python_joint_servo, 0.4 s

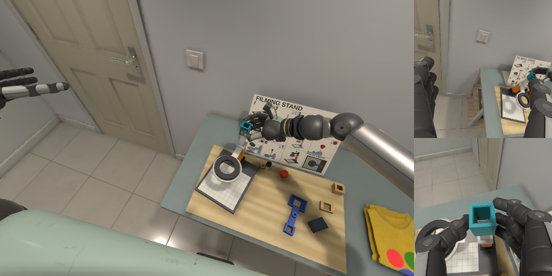R joints 53 39 -67 91 -40 1 142, 615 -11 1062, 29 76 -59, 94 -33 3, 27, tips 0 -23 144, 23 22 147, 0 22 147, -23 22 147. L joints 45 141 -80 132 19 23 -162, 398 488 1336, 88 -30 -36, -23 -95 23, 126, tips 0 76 145, 23 -74 147, 0 -74 147, -23 -74 147. Torso joints 915. Base. Camera 125 20 1632, 58 15 -80, 25 -97 0
right.servo_j([0.930, 0.677, -1.167, 1.581, -0.704, 0.015, 2.472])
right.gripper.move(0.027)
right.move_thumb(0.000, -0.023, 0.144)
right.move_index(0.023, 0.022, 0.147)
right.move_middle(0.000, 0.022, 0.147)
right.move_ring(-0.023, 0.022, 0.147)
left.servo_j([0.787, 2.456, -1.403, 2.304, 0.339, 0.403, -2.836])
left.gripper.move(0.126)
left.move_thumb(0.000, 0.076, 0.145)
left.move_index(0.023, -0.074, 0.147)
left.move_middle(0.000, -0.074, 0.147)
left.move_ring(-0.023, -0.074, 0.147)
torso.move(0.915)
base.move(0.000, 0.000, 0.000)

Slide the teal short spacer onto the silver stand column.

right.servo_j([0.897, 0.656, -1.180, 1.526, -0.670, 0.030, 2.419])
right.gripper.move(0.012)
right.move_thumb(0.000, -0.008, 0.139)
right.move_index(0.023, 0.014, 0.145)
right.move_middle(0.000, 0.013, 0.145)
right.move_ring(-0.023, 0.013, 0.144)
